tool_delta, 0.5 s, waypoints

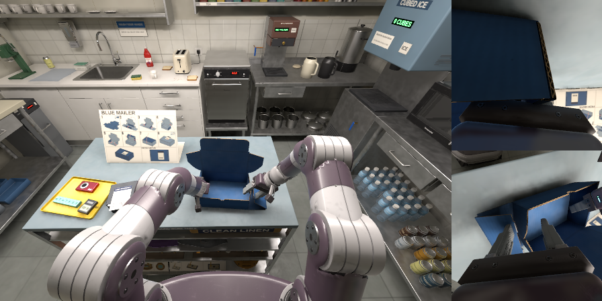R 116 692 452, -50 86 11, -86 -50 4, 58. L -131 741 519, -10 82 57, -98 -16 6, 20. Base. Head 0 43. Camera 1652, 0 69 73, 100 0 0

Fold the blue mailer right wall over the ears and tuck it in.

R499500502500500500499 L504501507493497504492 B500500500
